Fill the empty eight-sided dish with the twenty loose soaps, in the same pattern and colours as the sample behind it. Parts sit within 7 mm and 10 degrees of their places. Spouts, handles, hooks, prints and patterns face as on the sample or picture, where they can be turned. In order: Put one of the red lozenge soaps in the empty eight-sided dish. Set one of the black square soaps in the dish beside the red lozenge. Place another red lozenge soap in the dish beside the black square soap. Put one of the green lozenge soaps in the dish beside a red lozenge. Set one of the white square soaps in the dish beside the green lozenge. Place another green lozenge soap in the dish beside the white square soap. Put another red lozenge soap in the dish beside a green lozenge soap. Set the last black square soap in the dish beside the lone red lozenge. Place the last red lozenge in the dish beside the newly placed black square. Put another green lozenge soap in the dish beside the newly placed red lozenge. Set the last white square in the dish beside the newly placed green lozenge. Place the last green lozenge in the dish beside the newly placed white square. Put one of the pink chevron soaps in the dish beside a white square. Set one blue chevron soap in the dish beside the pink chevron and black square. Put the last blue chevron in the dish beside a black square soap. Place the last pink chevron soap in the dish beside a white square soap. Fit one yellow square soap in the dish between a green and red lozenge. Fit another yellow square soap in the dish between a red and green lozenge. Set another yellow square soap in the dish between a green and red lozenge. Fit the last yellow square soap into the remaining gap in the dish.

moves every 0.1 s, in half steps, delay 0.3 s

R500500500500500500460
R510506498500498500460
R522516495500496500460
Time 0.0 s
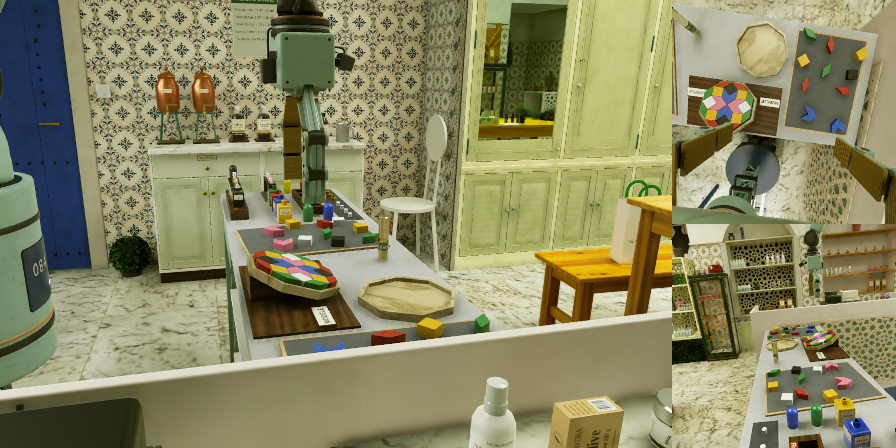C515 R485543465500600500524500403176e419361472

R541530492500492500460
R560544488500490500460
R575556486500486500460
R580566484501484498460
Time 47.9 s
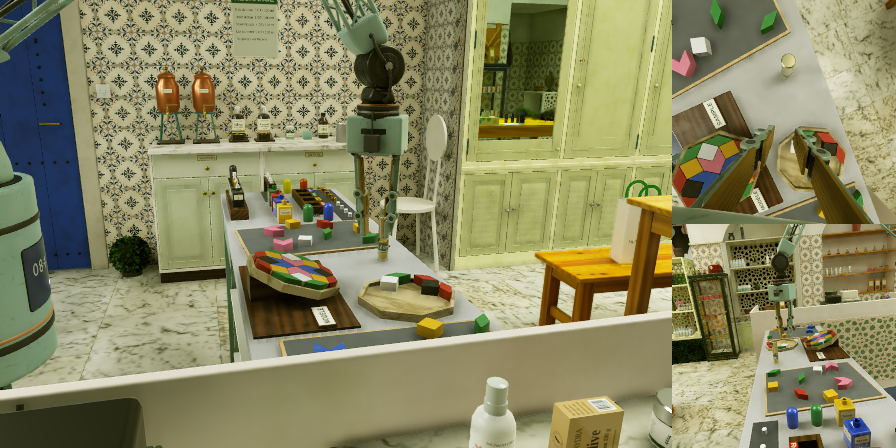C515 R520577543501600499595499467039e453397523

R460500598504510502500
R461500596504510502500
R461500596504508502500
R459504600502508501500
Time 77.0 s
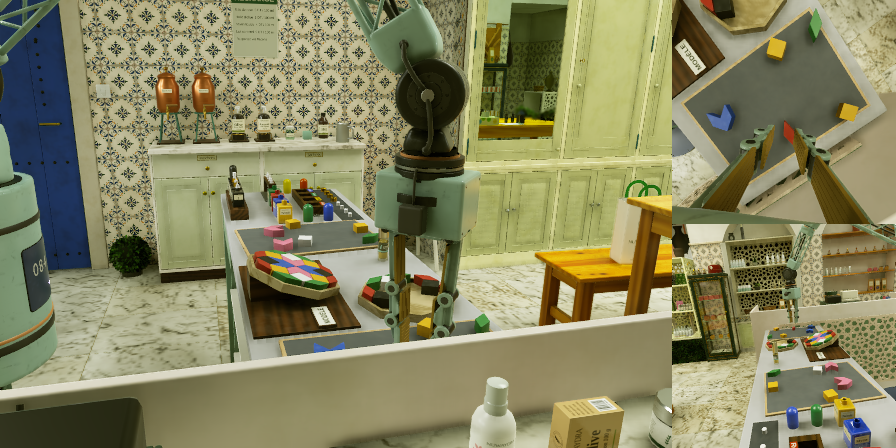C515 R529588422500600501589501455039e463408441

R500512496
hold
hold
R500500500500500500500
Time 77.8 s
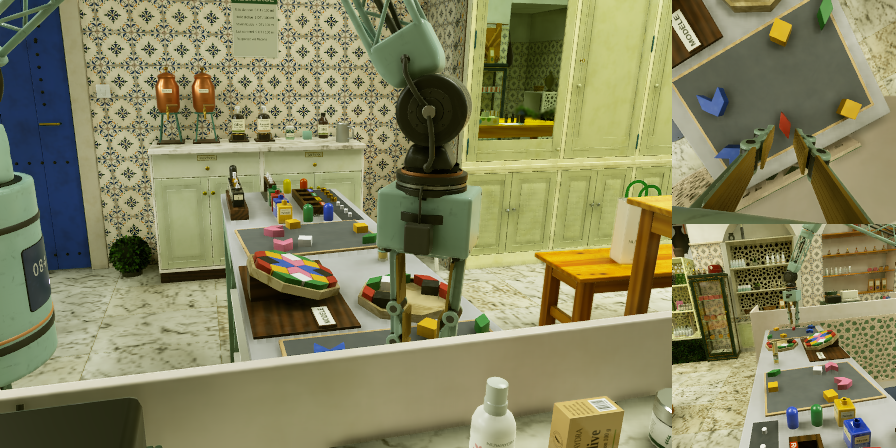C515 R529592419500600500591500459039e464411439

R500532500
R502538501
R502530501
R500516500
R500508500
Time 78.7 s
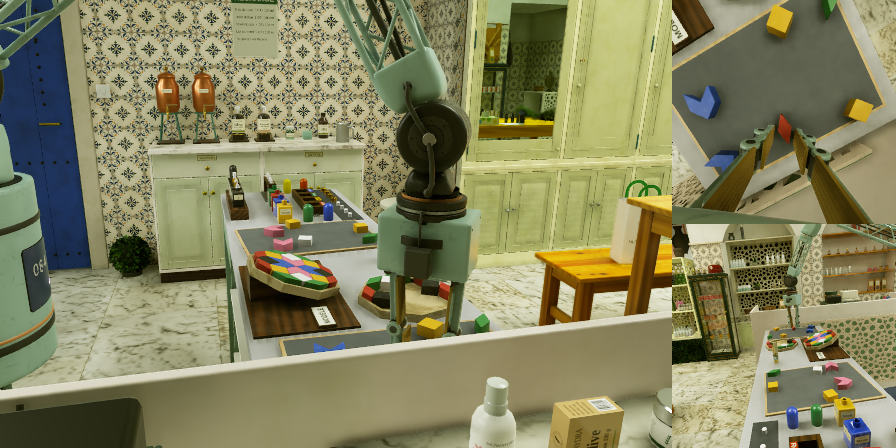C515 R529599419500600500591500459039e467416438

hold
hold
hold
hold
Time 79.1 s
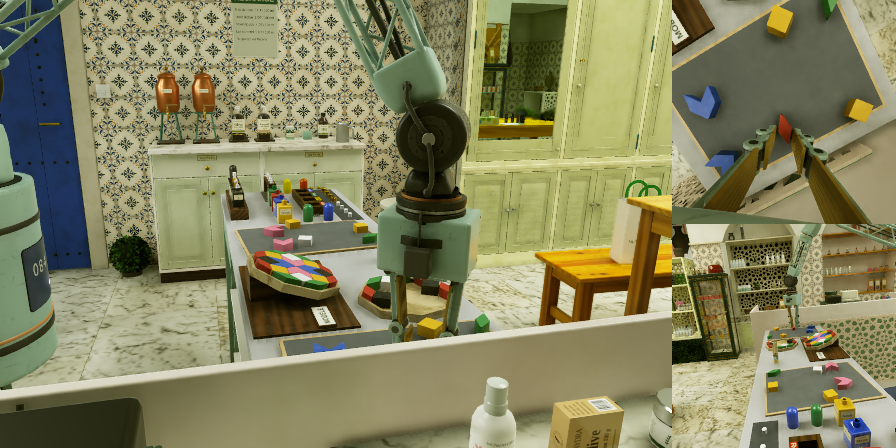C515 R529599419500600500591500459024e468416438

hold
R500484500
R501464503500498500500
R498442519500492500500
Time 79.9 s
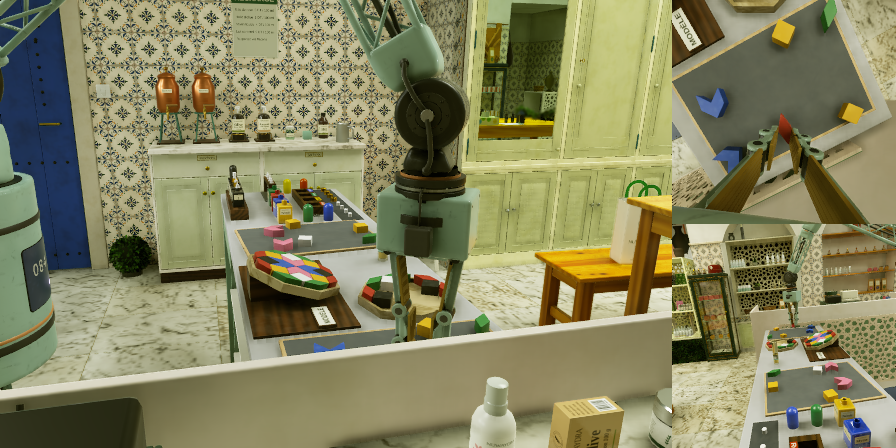C515 R529589422501600500593499464023e463408442

R497500589502466501500
R495500588502466501500
R494500590502466501500
R495498588502466501500
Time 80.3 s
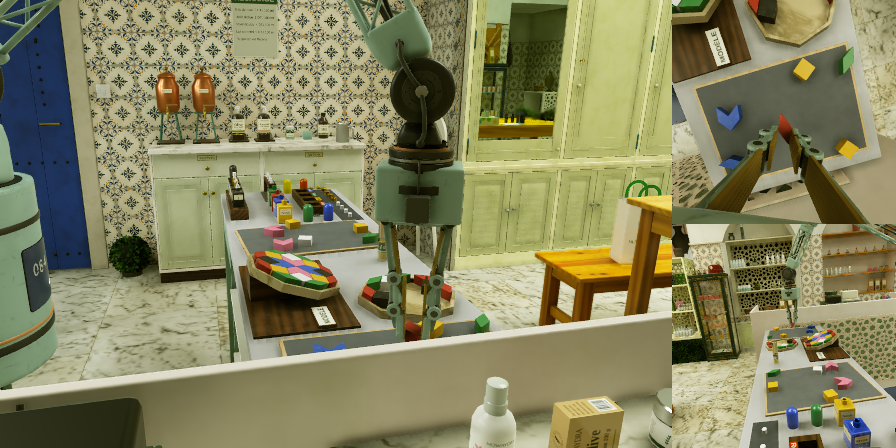C515 R529586440500600499599500487023e464404454

R495500588504466502500
R495502588504466502500
R497500589502466501500
R497500589502466501500
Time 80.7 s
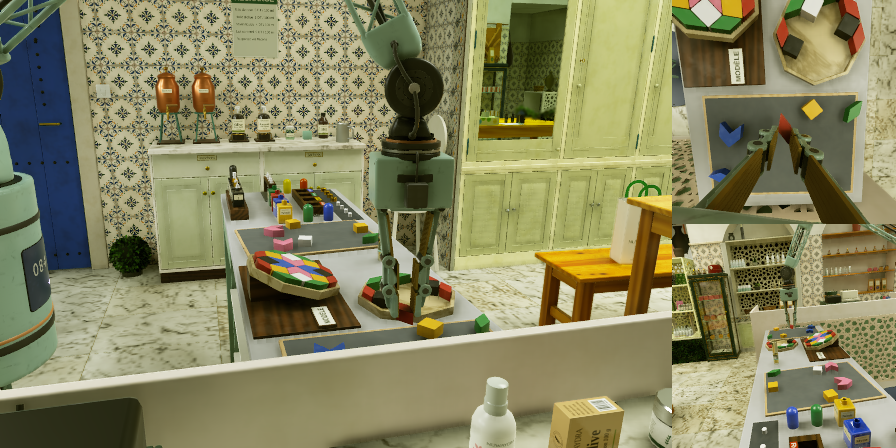C515 R527586459500600499599500513023e464402467

R495502588502468501500
R495508579502470501500
R495514568503474499500
R498520548504482500500
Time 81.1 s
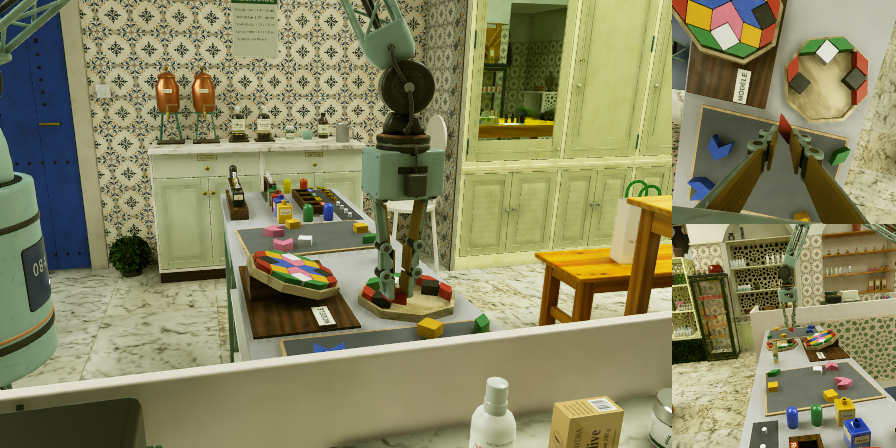C515 R527587478500600499593501537023e465402479

R498522528504490500500
R499518513
R500510504502498501500
R500504500
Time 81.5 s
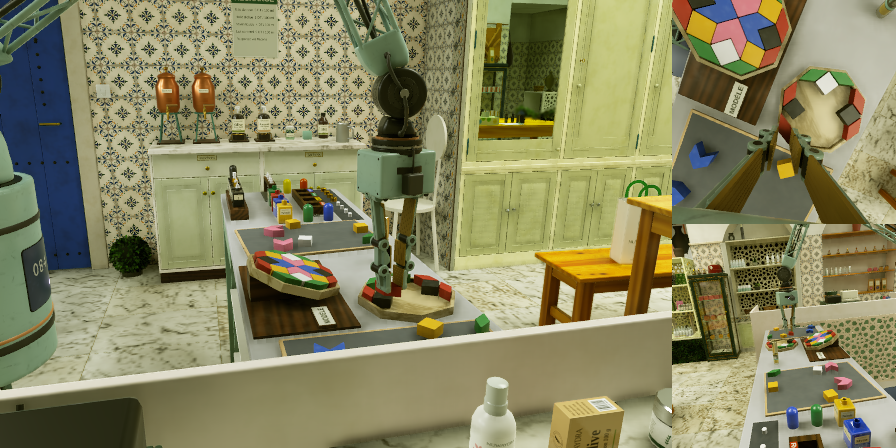C515 R526590488500600499587501550023e466404487

R500502500500500500500
hold
hold
R500510500
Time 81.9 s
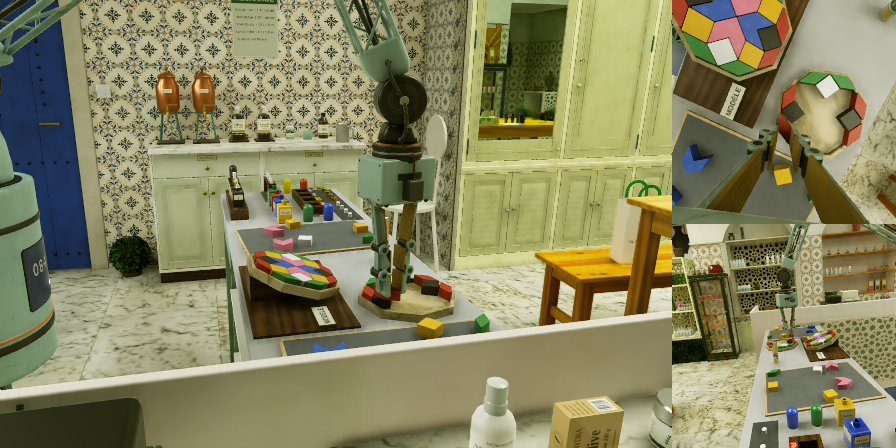C515 R526592489499600500586500551023e467405486

R502518501
R504524502
R503524503
R501522503
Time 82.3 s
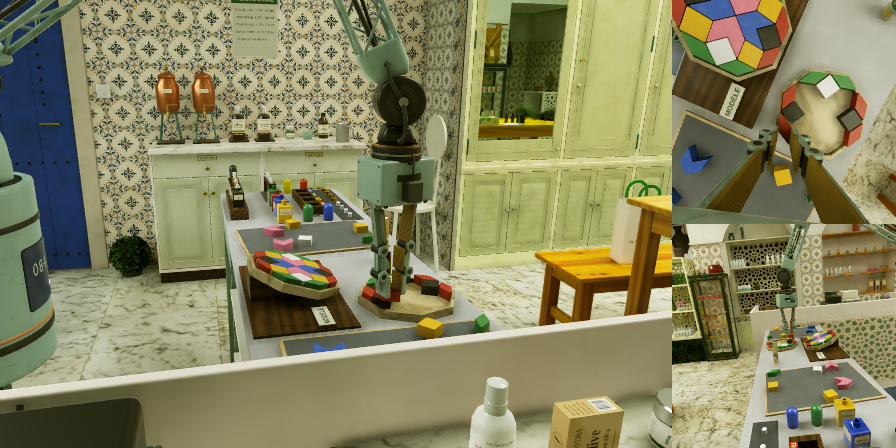C515 R526594489500600500586500550023e468407487

R500518500
R499512497
R497508497
R498504499
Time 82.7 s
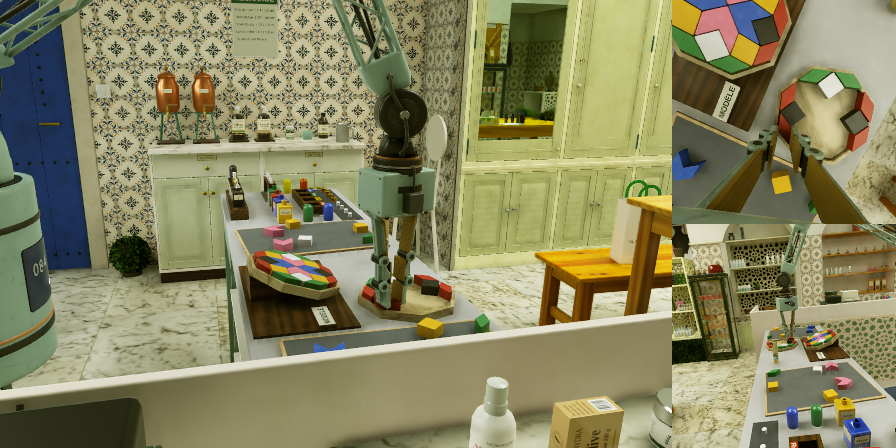C515 R526598490500600500586500550023e470410487

R498502499500500500510
R500502500500498500505
hold
hold
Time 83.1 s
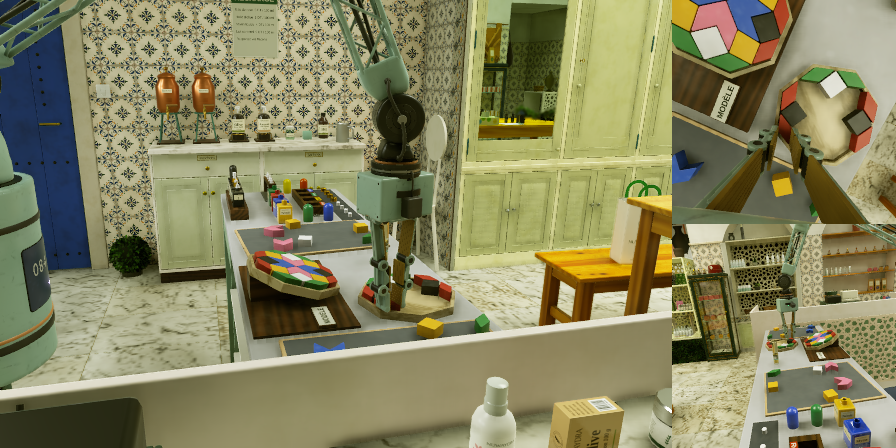C515 R526599489500600500586500550023e471411487

hold
hold
hold
hold
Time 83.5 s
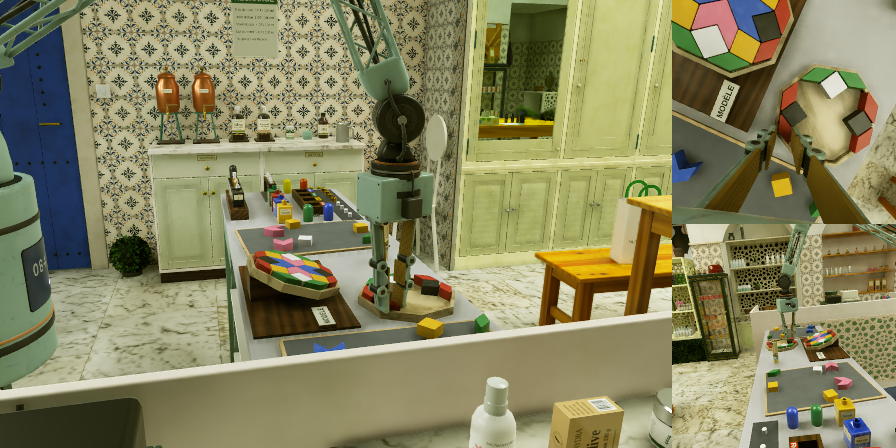C515 R526600489500600500586500551028e471411487

R500484500
R500464500
R500434500
R500416500500500500510
R499400502499502502500
R500398511499504502500
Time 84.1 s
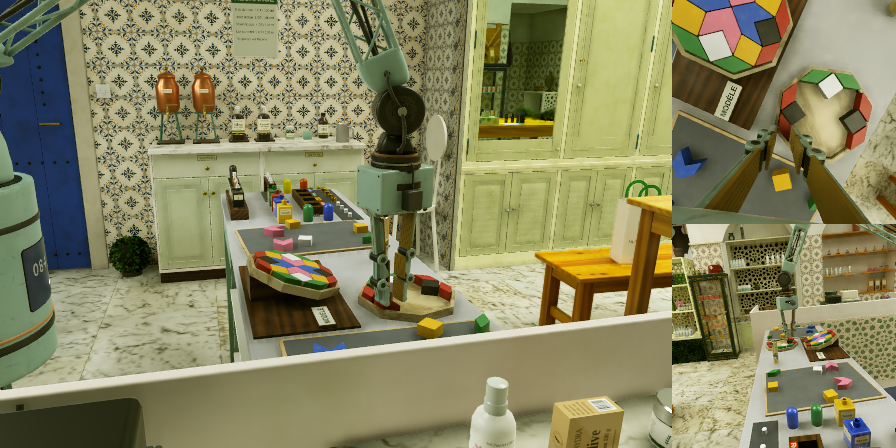C515 R526592489500600500586499551028e467405486

R500426548499512502500
R500464588499524502500
R501492610499530502500
R499498614501530503500
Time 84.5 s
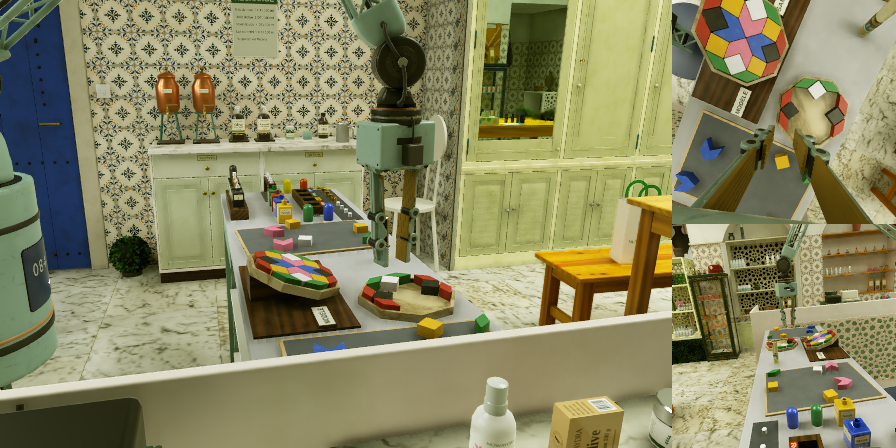C515 R526573493501600500588499548038e457392489

R498500616502530501500
R500502616502530501500
R497502613502530501500
R497500613503530499500
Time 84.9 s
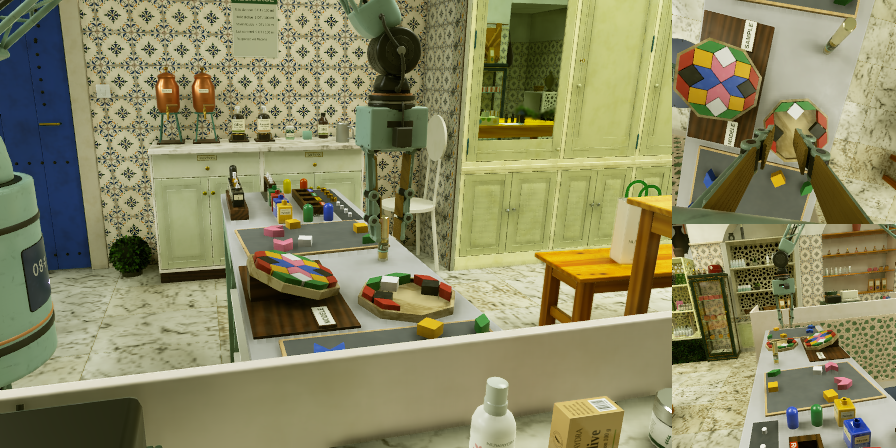C515 R526572516500600499596500527038e455393504

R499502614503530499500
R497502613503530499500
R500502612503528499500
R499500614504528500500
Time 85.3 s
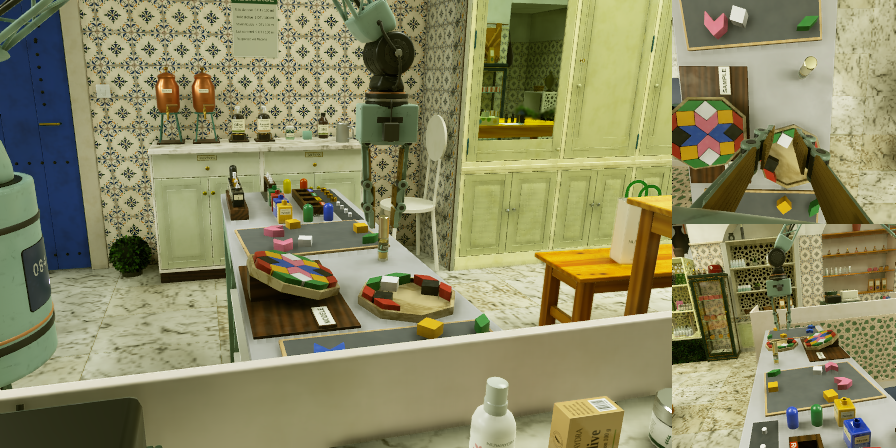C515 R525572541500600499600500505038e454396519

R499500614504530500500
R499502614503530499500
R497500613503530499500
R497500613503530499500
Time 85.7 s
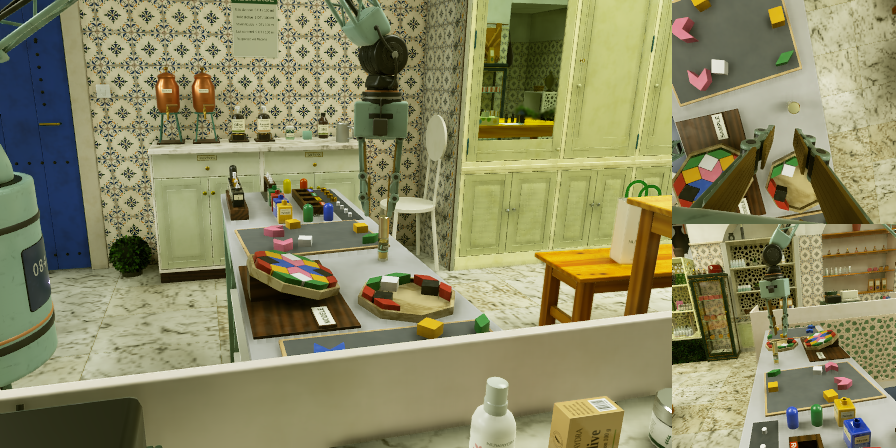C515 R525572564500600499598500483038e452400533

R498502611503530499500
R499506609503528499500
R499530590503522499500
R499556565504516500500
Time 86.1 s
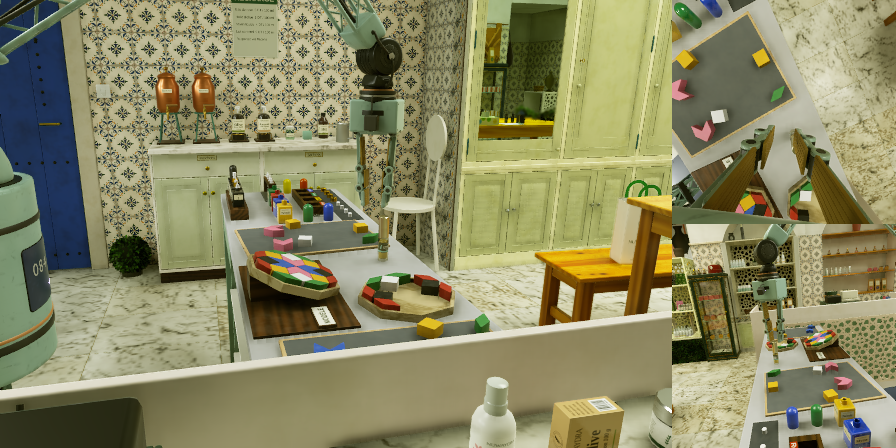C515 R524572588500600498592500461038e450406547

R501574536505510498500
R502574510
R501560498
R502542496
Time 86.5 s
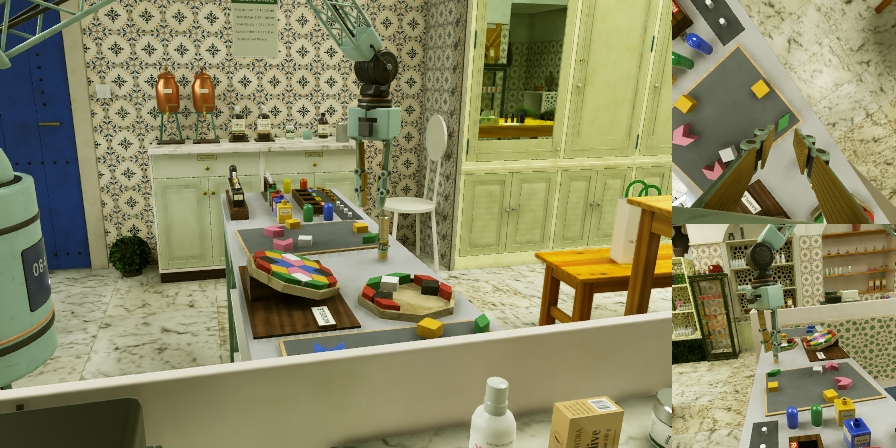C515 R524581603499600498586500449038e452417557

R499522497
R499510497
R498504499
R500502500
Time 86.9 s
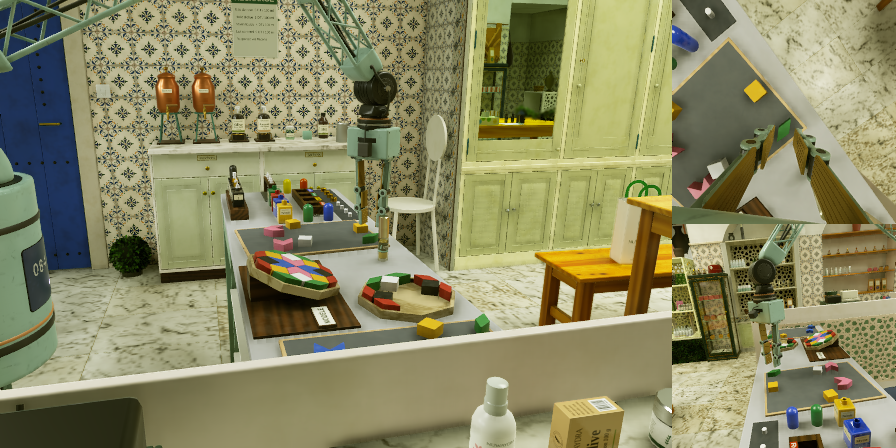C515 R524591603500600500586500449038e455422559

hold
hold
R502516501
R502530501
R500538500
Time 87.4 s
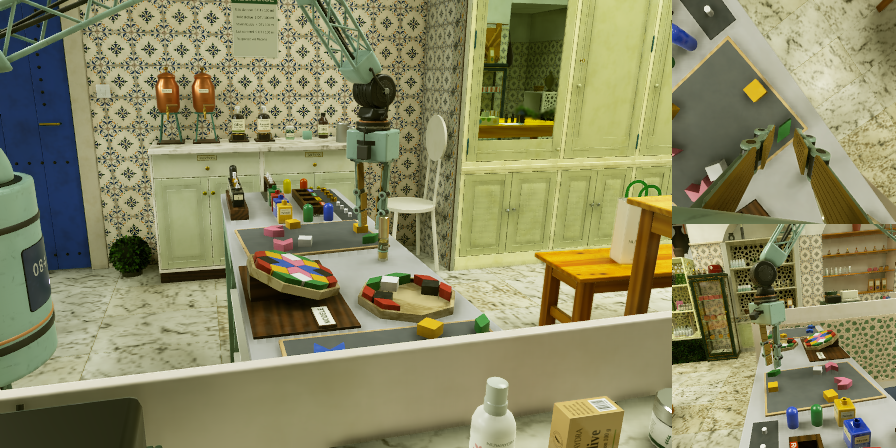C515 R524592603500600500586500449038e455422558

R498530499
R500518500
R500508500
hold
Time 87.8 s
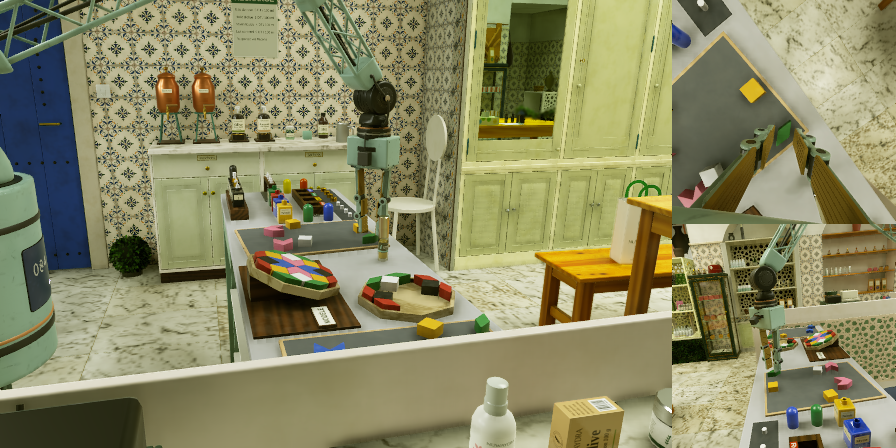C515 R524597603500600500586500449038e457427560

R500500500500498500462
R500500500
R500500500500500500500
hold
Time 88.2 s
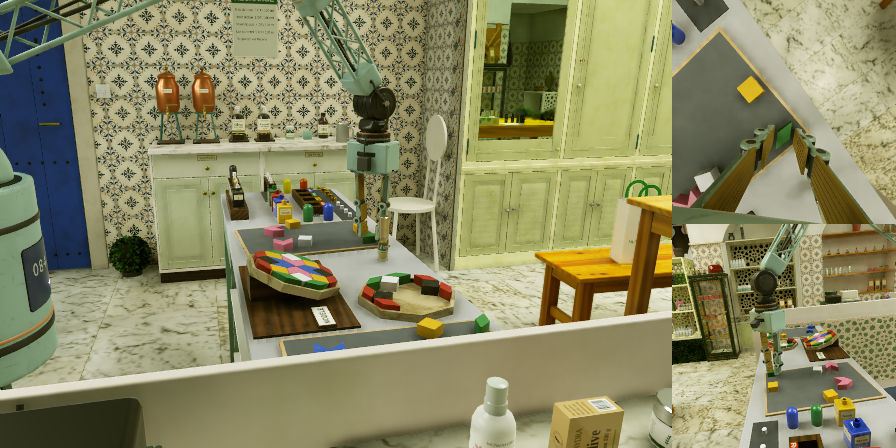C515 R524599603500600500586500449038e457427560

hold
hold
hold
hold
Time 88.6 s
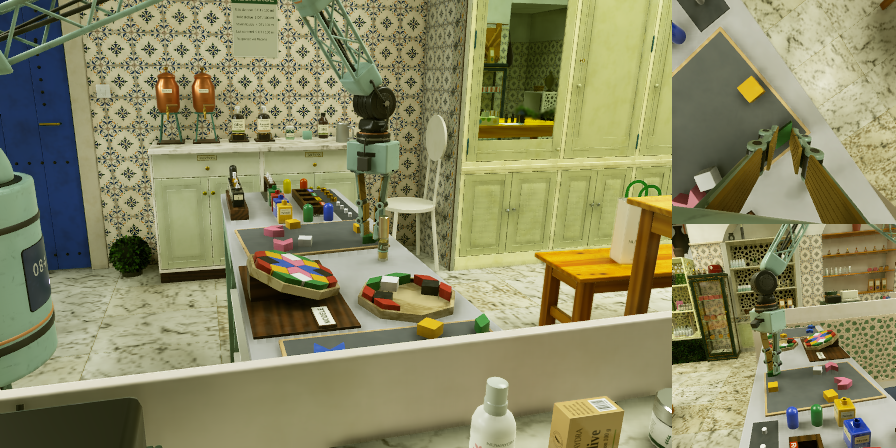C515 R524599603500600500586500449023e457427560

R500484500
R500464500
R500434500
R501414498
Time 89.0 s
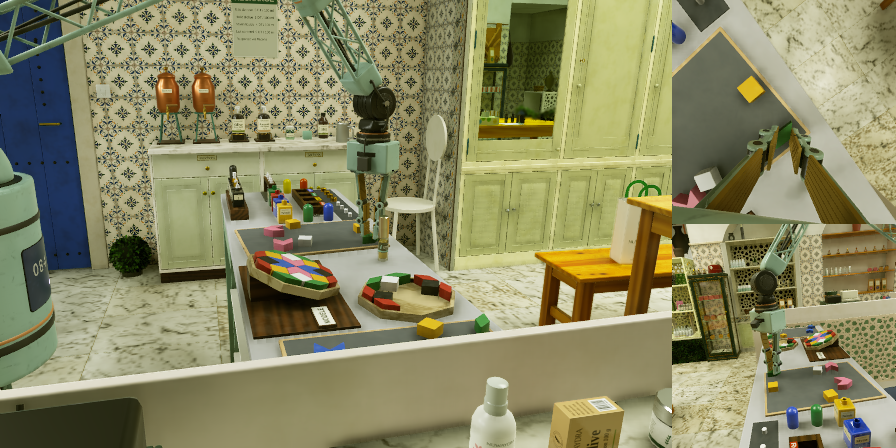C515 R524598603500600500586500449023e457427560

R500398489499502502500
R503394475499504502500
R507408446498506504500
R512428420498510504500
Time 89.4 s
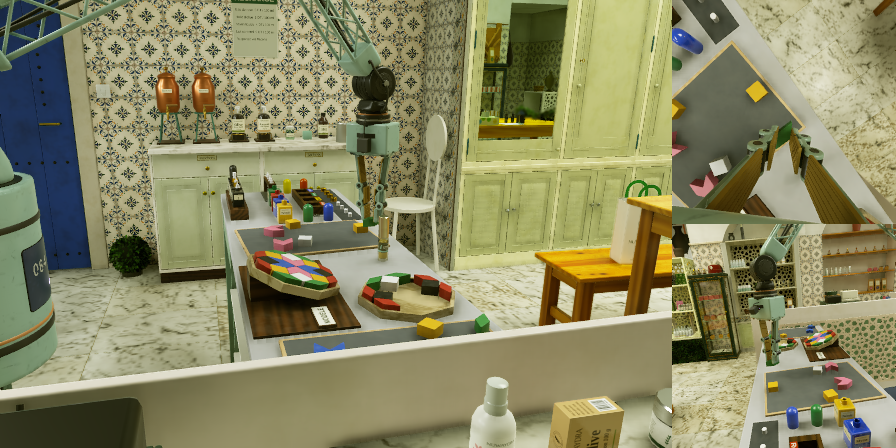C515 R524581602501600501586499449023e452415556

R515456399499512502500
R516474388499514502500
R517488385497514501500
R517494385497514503500
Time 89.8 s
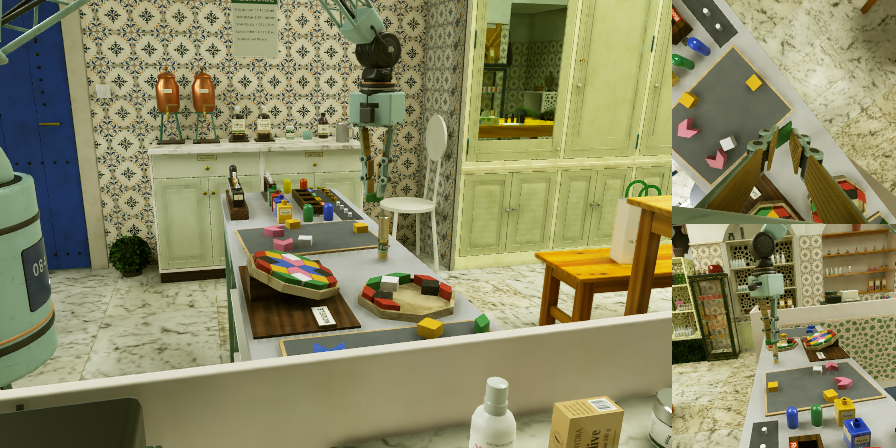C515 R526565587501600501583500444023e449402544

R515500384497514501500
R515502384497516501500
R515500386497516501500
R515498386496514500500
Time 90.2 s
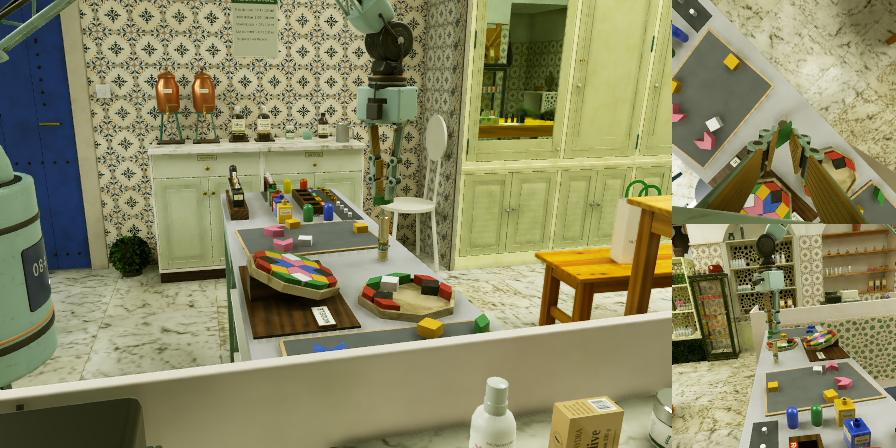C515 R530564563500600501576501435023e451397529

R515500384496514500500
R515500384497514501500
R515502384497514501500
R515504384498514499500
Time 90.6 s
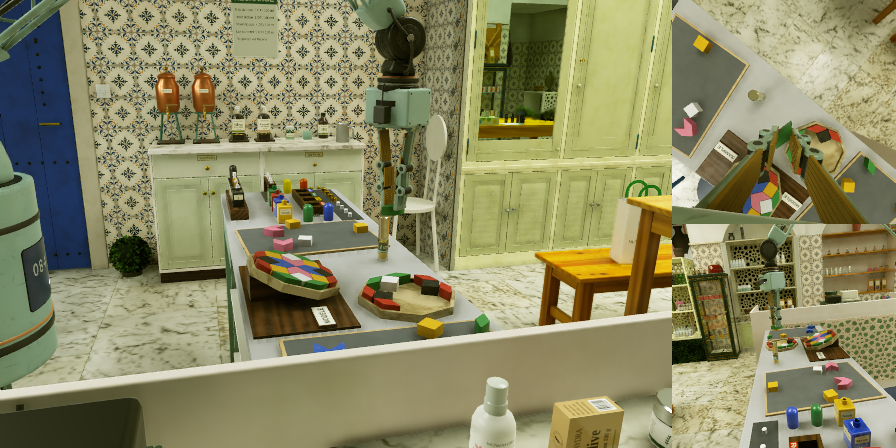C515 R533564539500600501569501427023e454394515

R516506387496514498500
R516512387496514498500
R516522388496514500500
R516536393497514501500
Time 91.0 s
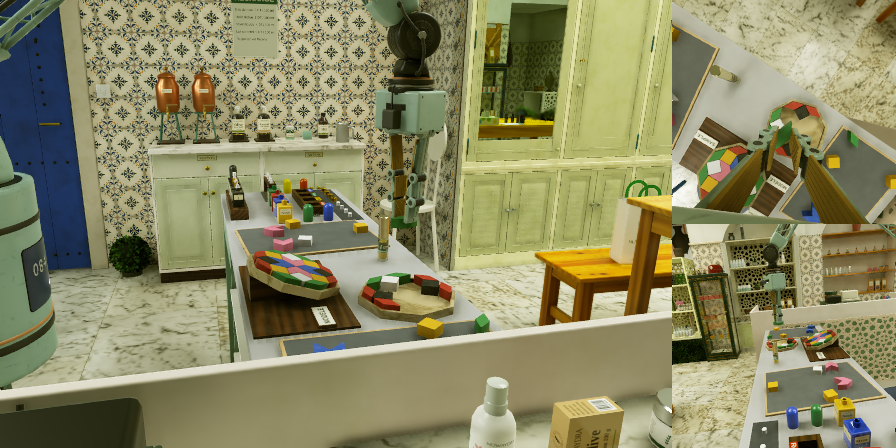C515 R536564514500600501561501421023e457394500

R513560414498512499500
R509580436496508498500
R504588467496504498500
R502578490
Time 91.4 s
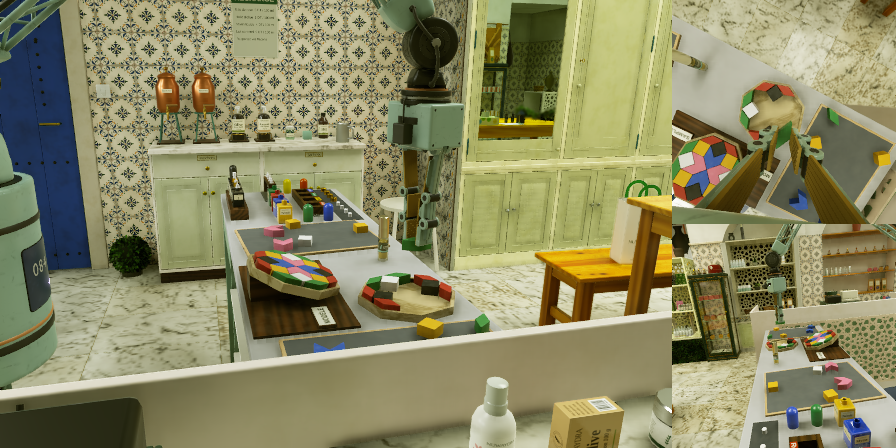C515 R539572492499600502553502415023e462399487

R500558500
R499540502
R499522502
R499512502
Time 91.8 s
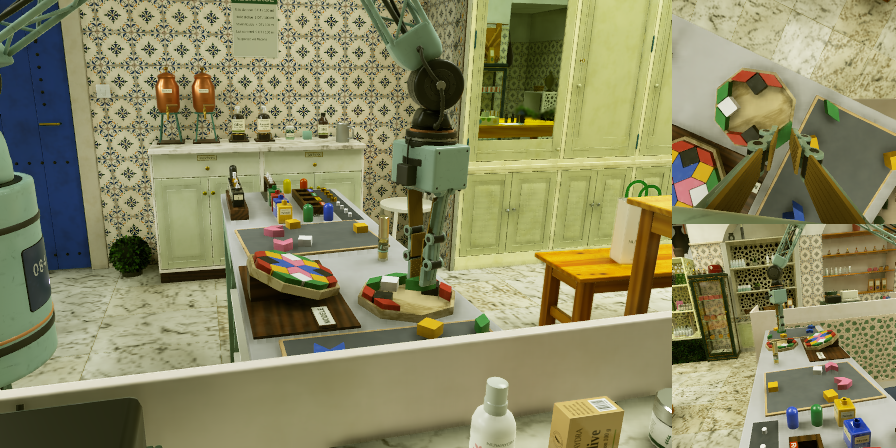C515 R540588488499600500551501414023e470409485

hold
R500502500
hold
hold
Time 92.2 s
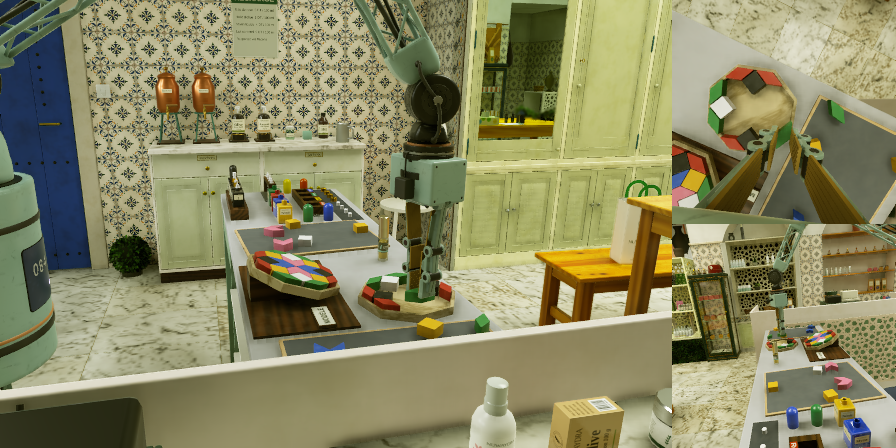C515 R540592488500600500551500414023e471411485

hold
R500508500
R501518503
R500526504
R499524506
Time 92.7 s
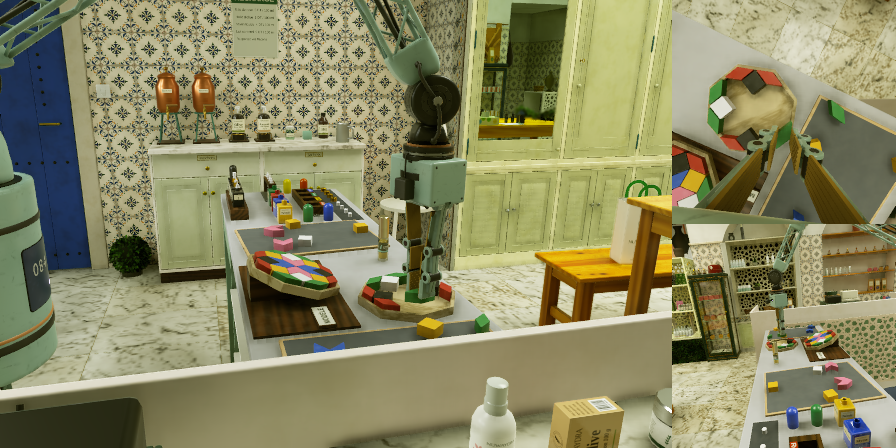C515 R540592488500600500551500414023e471412485

R499520502
R501518498
R502514496501500498500
R502510496
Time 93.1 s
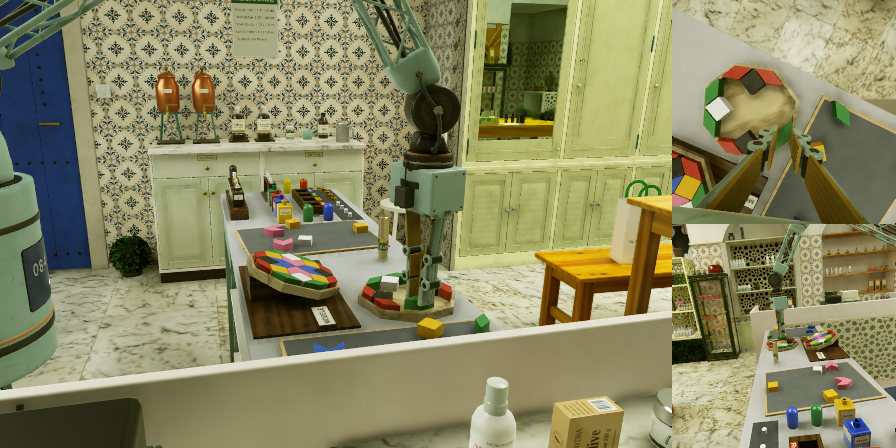C515 R540597489499600500551500414023e474415486

R499504497
R499502497500500500510
R501502498497500501505
R501502498
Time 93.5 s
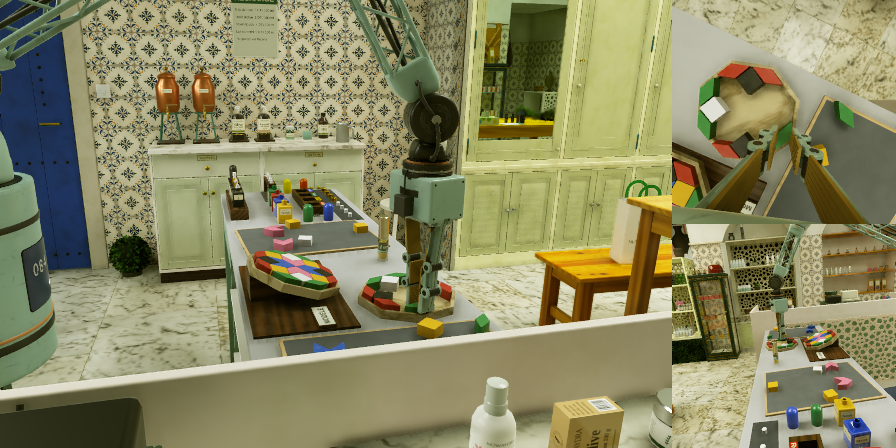C515 R540599488500600501551500414023e474416485

hold
hold
R500500500
hold
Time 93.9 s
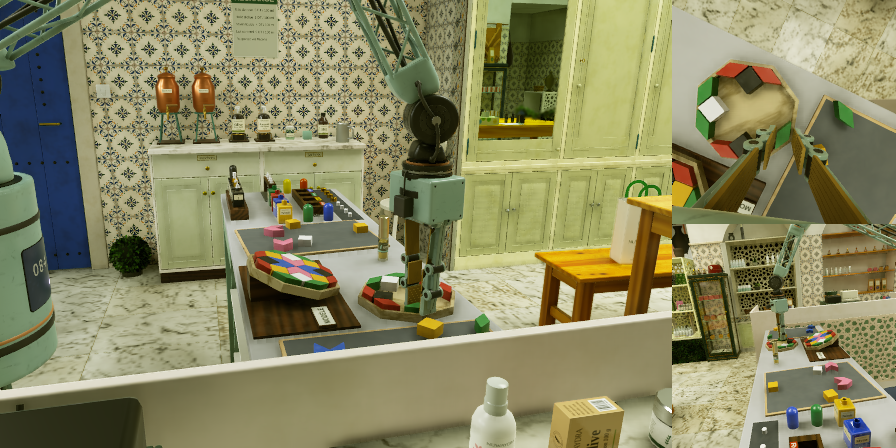C515 R540600488500600500551500414028e475417486

hold
R500484500
R498464504
R488444521500504500500
R477442542502508501521
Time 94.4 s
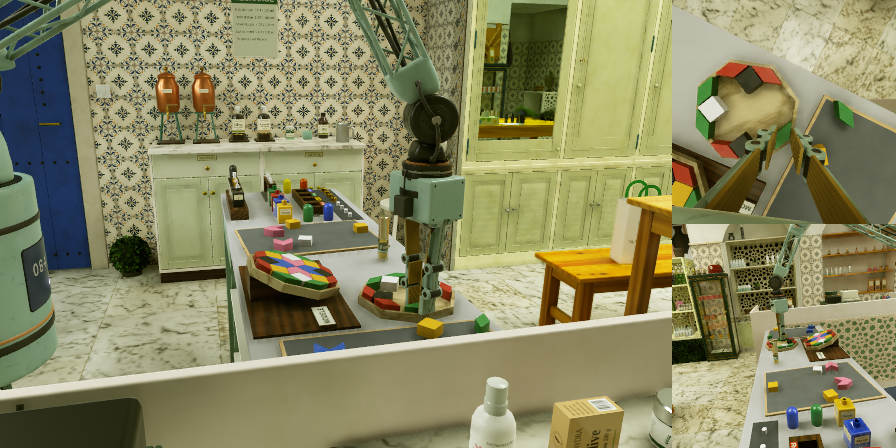C515 R540599488500600500551500414028e474416486

R462456569500510500500
R451476588499514502500
R444492600499516502500
R444498600501516503500
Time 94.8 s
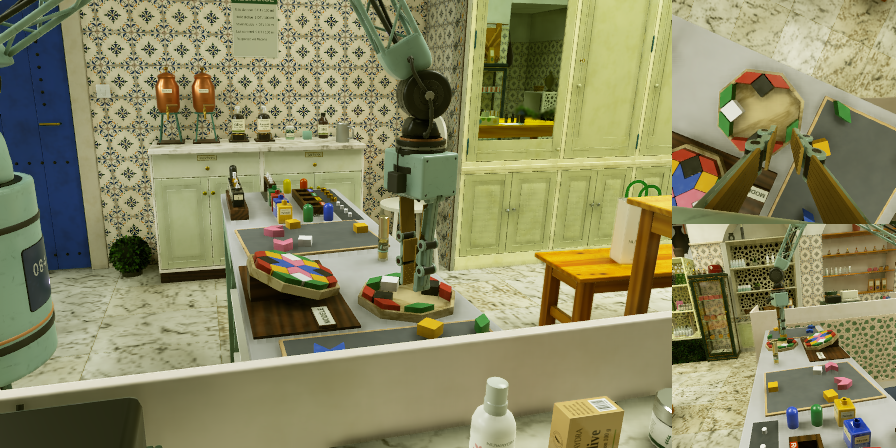C515 R536588496501600500547500412040e467406491

R445500598501514503500
R446502599501514503500
R446500600502514501500
R445500598504516502500
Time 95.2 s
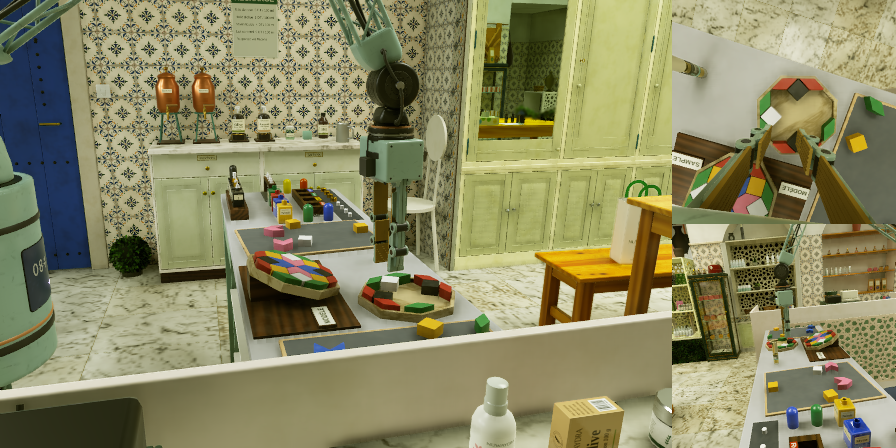C515 R524587517501600499536499407049e462402506

R445500598503516503500
R446500599503516503500
R446500600504514502500
R445500598504514502500
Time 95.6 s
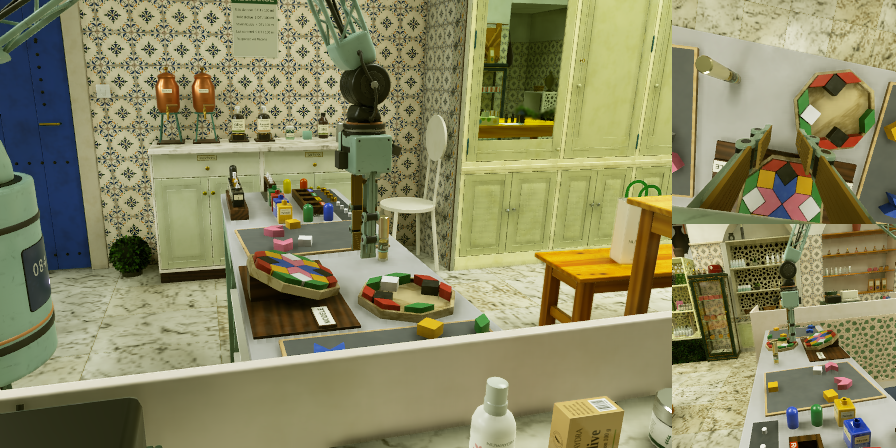C515 R512587538501600499525499403049e456399521

R445500598502514501500
R444502600501516503500
R444502600503516503500
R445500598504514502500
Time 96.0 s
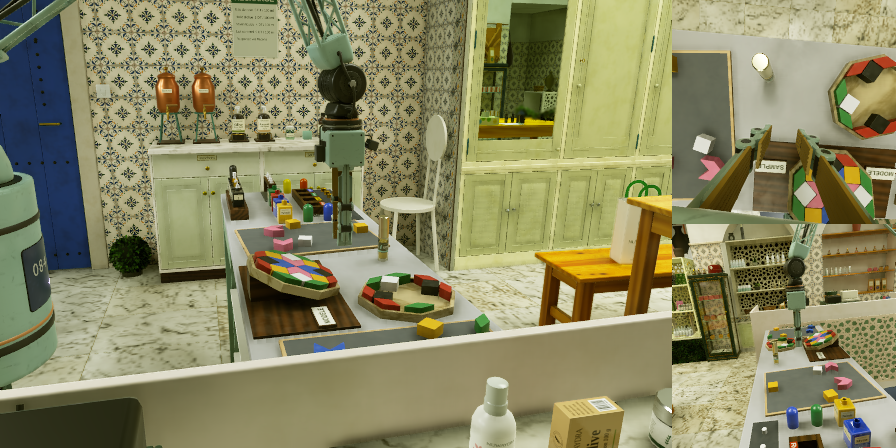C515 R501586559501600499515499401049e449398536

R445500598504514502500
R445502596504514502500
R455508585502514501500
R462512569502510501500
